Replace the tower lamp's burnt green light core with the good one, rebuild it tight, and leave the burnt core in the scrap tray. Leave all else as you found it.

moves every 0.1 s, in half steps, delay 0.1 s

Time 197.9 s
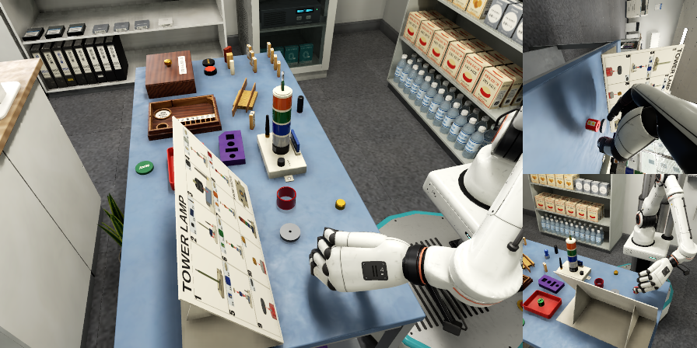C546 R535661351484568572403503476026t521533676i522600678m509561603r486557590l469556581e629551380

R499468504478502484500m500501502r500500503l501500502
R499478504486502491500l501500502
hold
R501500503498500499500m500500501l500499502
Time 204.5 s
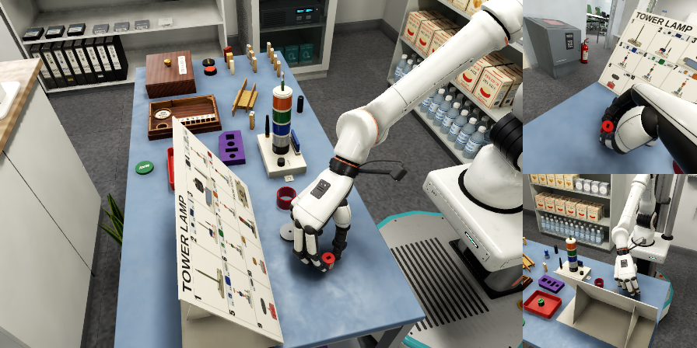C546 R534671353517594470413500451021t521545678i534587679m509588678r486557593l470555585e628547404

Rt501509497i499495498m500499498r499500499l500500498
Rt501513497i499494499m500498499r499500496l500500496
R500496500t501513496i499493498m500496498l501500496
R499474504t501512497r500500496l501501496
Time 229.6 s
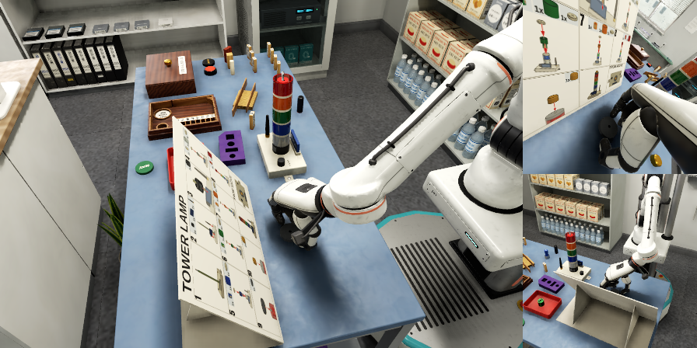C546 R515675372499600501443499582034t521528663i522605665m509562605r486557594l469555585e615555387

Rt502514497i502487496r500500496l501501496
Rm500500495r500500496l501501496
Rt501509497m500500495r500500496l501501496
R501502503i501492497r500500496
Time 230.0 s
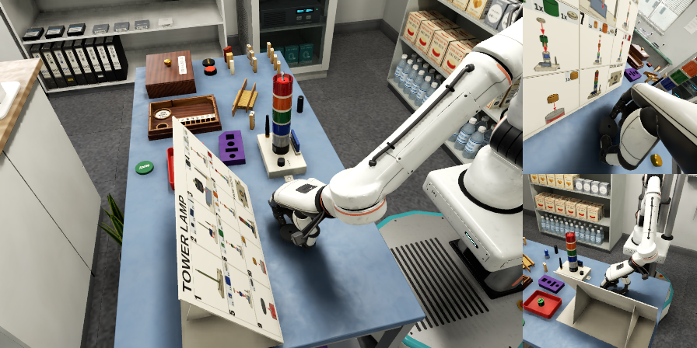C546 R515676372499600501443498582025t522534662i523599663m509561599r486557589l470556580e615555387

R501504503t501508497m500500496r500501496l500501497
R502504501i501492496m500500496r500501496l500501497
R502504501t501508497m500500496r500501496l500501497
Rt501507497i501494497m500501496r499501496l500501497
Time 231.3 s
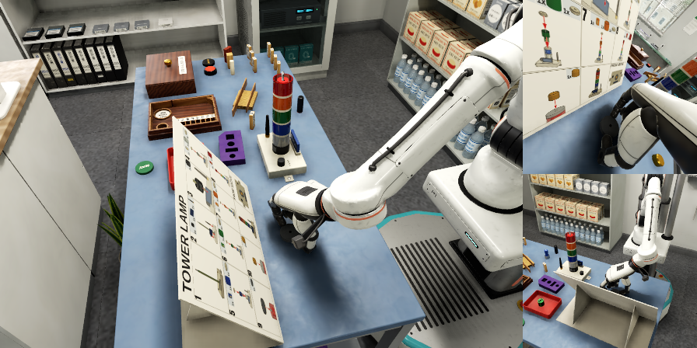C546 R515677373498600502443497582026t522534657i523599659m509564589r486561580l469560572e614555387

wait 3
Rt501504499i500496498
Rt501503499i500497499
hold
Rt501502499i500498499
Rt501502500
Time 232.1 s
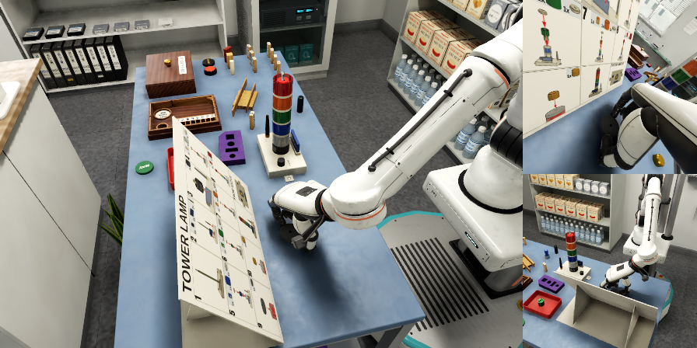C546 R515677373498600502443497582027t522533656i523600658m509564589r486561580l469560572e614555387

hold
Rt501502500m500500501
hold
R500496500
R500492500m500499501r500500501l501499501
R502486501
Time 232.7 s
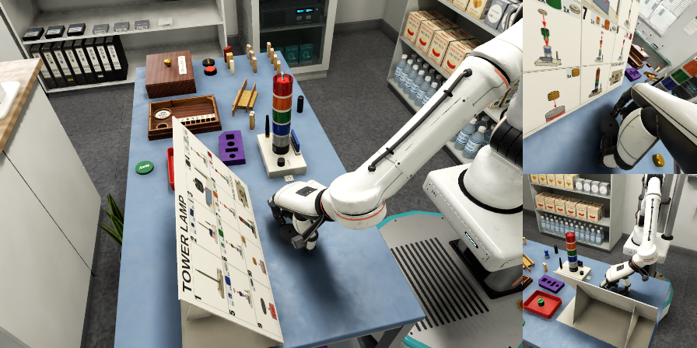C546 R515677373498600502443497582028t523533656i523600658m509564590r486561580l469559573e614555387

R502482501
R502480501
R501484503m500500501
hold
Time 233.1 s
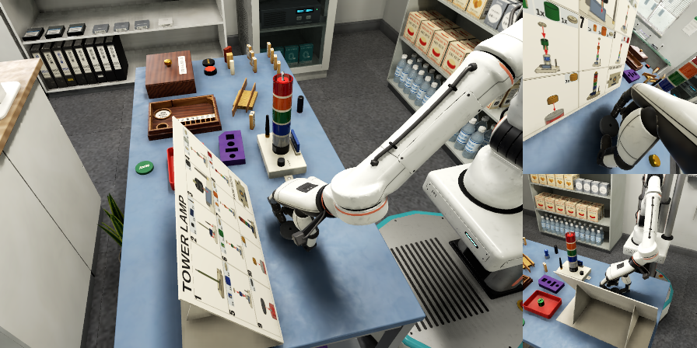C546 R515674373498600502443497582027t523533656i523600658m509563590r486561581l469559573e615554387

hold
R502498501
hold
R502488501
R500474500
R500452500
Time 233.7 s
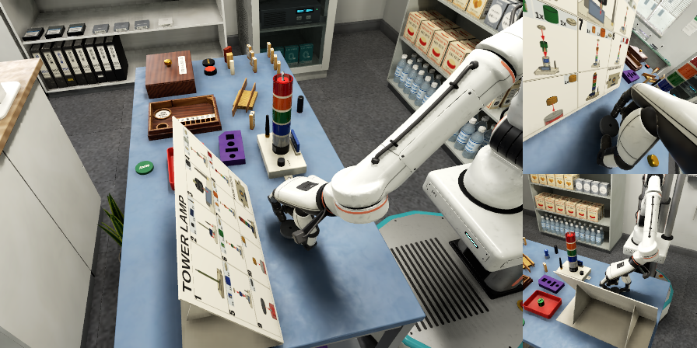C546 R515672373498600502443497582027t523533656i523600658m509563591r486561581l469559573e616554388

R501436503
R501420503
R501410503
R501404503
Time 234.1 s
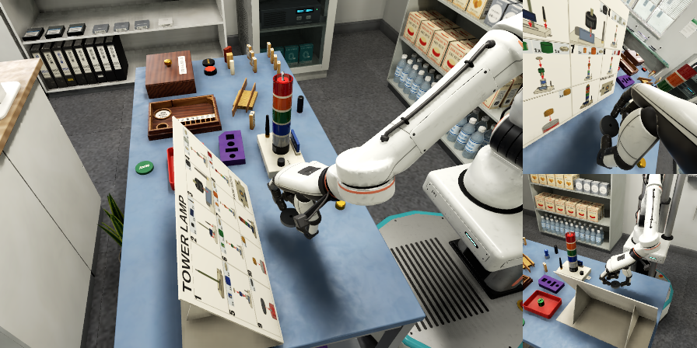C546 R515657373498600502443497582027t523533656i523600658m509563591r486561581l469559573e623550392

R499402502
R502404505500498500500
R506406513
R511410528
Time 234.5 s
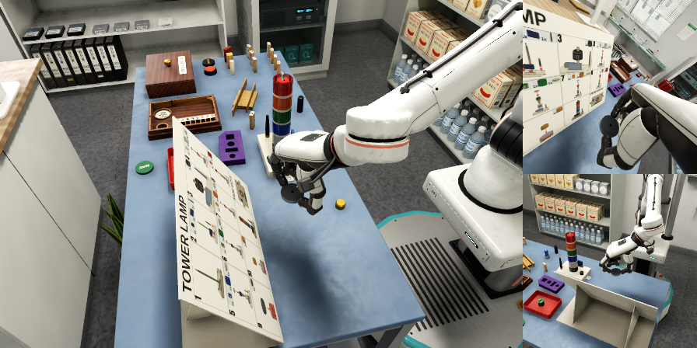C546 R516636373498600502442497582027t523533656i523600658m509563591r486561581l469559573e629548395

R516416544
R521428559
R527442572501498498500
R531454579
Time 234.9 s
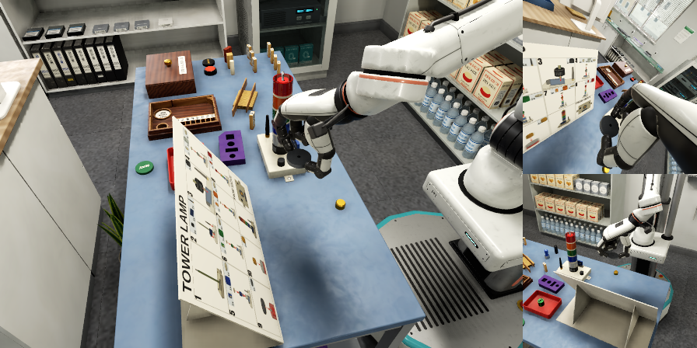C546 R519619383498600501442497581027t523533656i523600658m509563591r486561581l469559573e639545402

R529458583
R526460586502498501500
R520462586
R513462586t499502499
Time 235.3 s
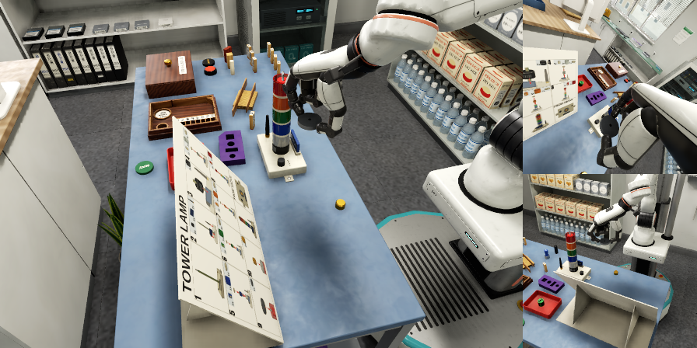C546 R525610402498600501440498580027t523533656i523600658m509563591r486561581l469559573e650544407

R508460588503500499500
R500460587
R493460589502498501500
R488462587
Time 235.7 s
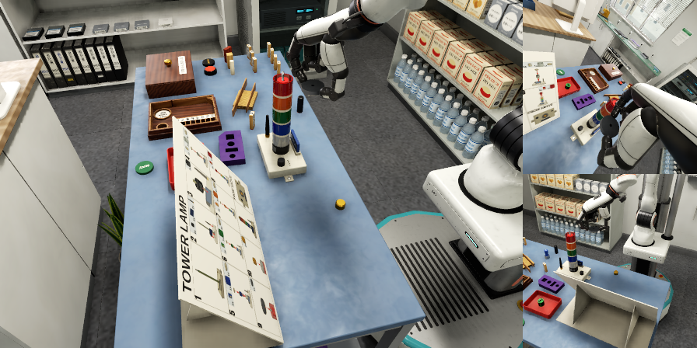C546 R526602421498600501439498580027t522533656i523600658m509563591r486561581l469559573e654544408

R481462587502500501500
R477470585502500501500
R477484585502498501500
R482508574
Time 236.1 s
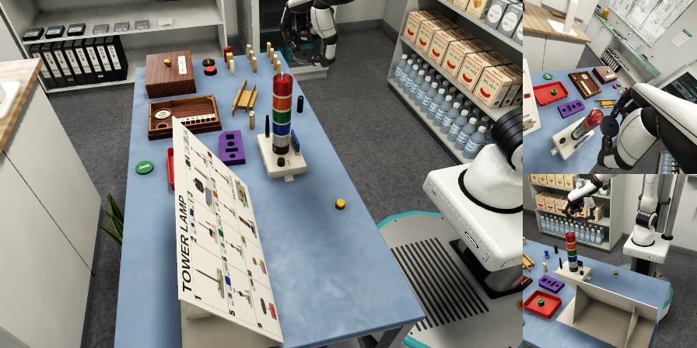C546 R523595437498600501438498579027t522533656i523600658m509563591r486561581l469559573e650544408

R489536549
R493550525
R497542508
R500526500502500501500
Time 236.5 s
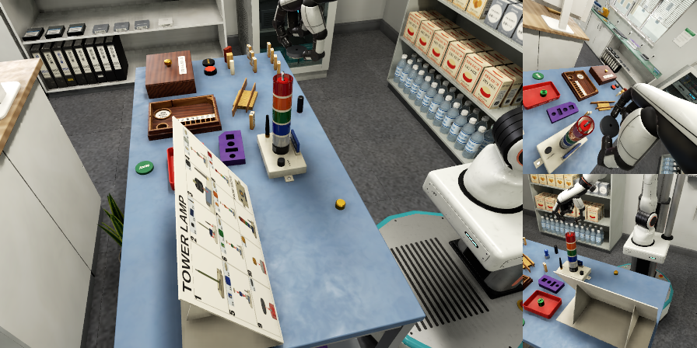C546 R520601449498600501438498578027t522533656i523600658m509563591r486561581l469559573e647544409

R503510499
hold
hold
hold
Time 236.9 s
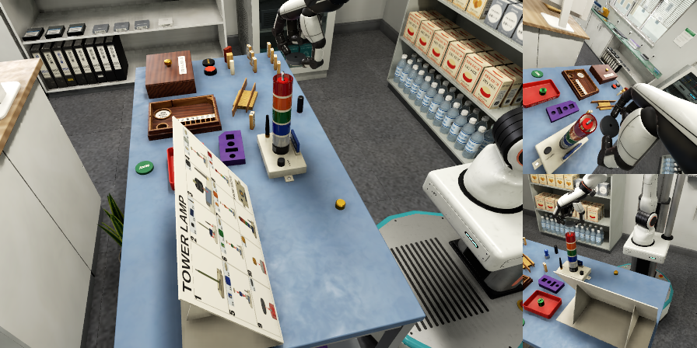C546 R520604450498600502438497578027t522533656i523600658m509563591r486561581l469559573e647544408

hold
R501500498
hold
R501500498
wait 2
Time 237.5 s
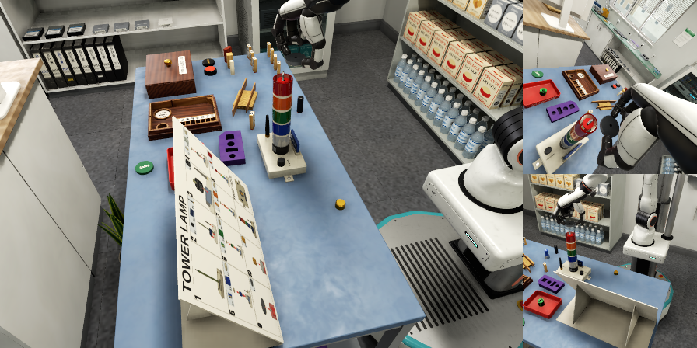C546 R520605449498600502438497578027t522533656i523600658m509563591r486561581l469559573e647544408

hold
R493500491
R483502483
R478502479
R476502478
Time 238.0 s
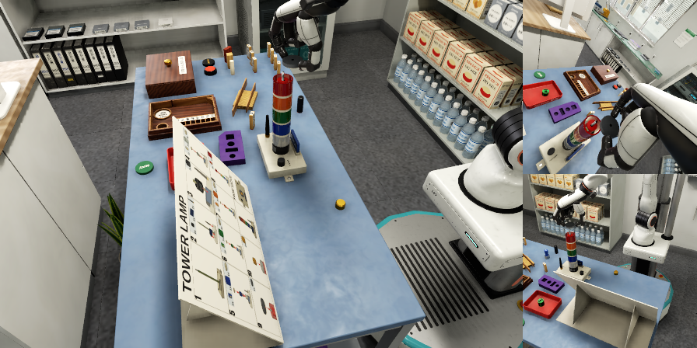C546 R517605447498600502438497578027t522533656i523600658m509563591r486561581l469559573e645544409

R478502479
R481502482
R489504490
R496508494
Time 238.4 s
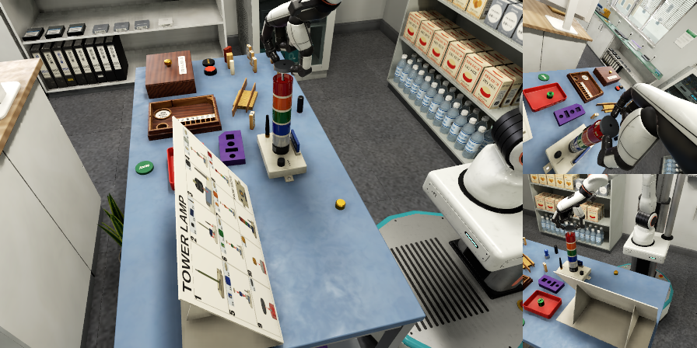C546 R512606442499600502438498578027t522533656i523600658m509563591r486561581l469559573e640545409

R501508498499498502500
R502506501
R502504501
hold
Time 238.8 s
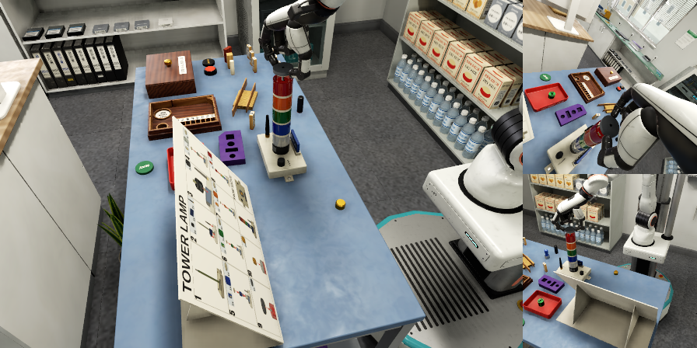C546 R512608442498600502437497578027t522533656i523600658m509563591r486561581l469559573e640545409

Rt501502500
hold
hold
R502500501
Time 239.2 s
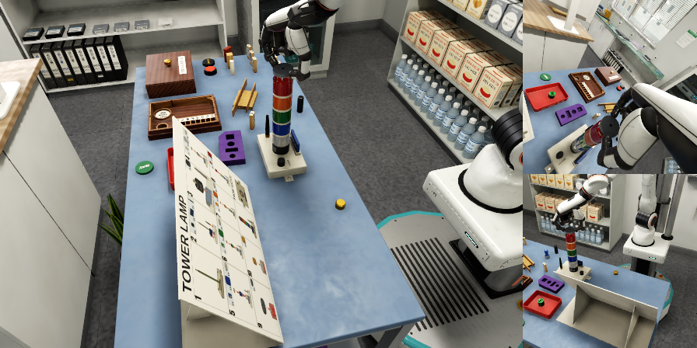C546 R512608442498600502437497578027t522533656i523600658m509563591r486561581l469559573e640545409

R502502501
R502504501
hold
R502500501
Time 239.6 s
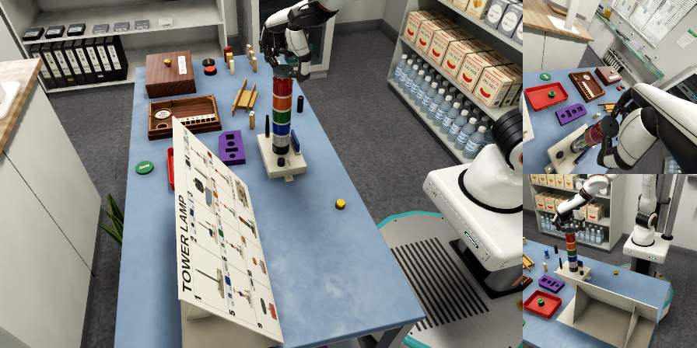C546 R512609442498600502437497578027t523533656i523600658m509563591r486561581l469559573e640545409

hold
hold
R503506499
R503512499
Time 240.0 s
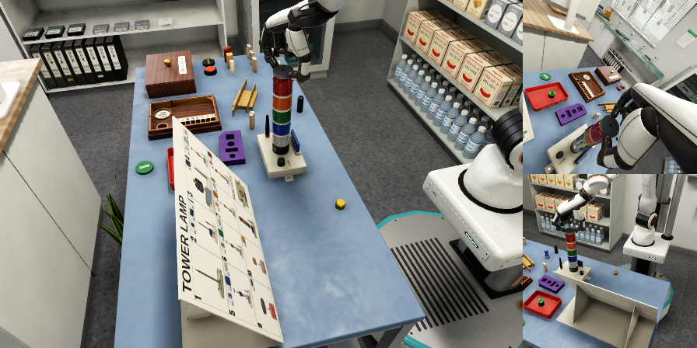C546 R512609442498600502437497578027t523533656i523600658m509563591r486561581l469559573e640544409

R500512500
R500510500
R503508499
R503508499
